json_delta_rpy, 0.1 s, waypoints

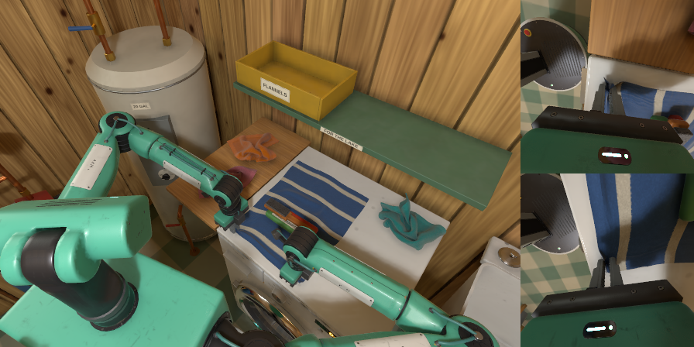R 371 -233 13, 0 0 -100, 96 -28 0, 10. L 452 19 13, 1 0 -100, 96 -28 1, 9. Base. Camera 11 -306 899, 59 29 -75, 41 -91 -3

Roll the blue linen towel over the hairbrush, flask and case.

{"right": {"position": {"x": 0.2, "y": -0.4, "z": -2.4}, "rotation": {"roll": -0.4, "pitch": 0.5, "yaw": -0.1}, "grip": 0.06}, "left": {"position": {"x": -0.5, "y": 0.2, "z": -2.8}, "rotation": {"roll": 0.2, "pitch": -0.1, "yaw": 0.1}, "grip": 0.06}, "base": {"forward": 0.1, "left": 0.1, "turn_left": 0.0}}
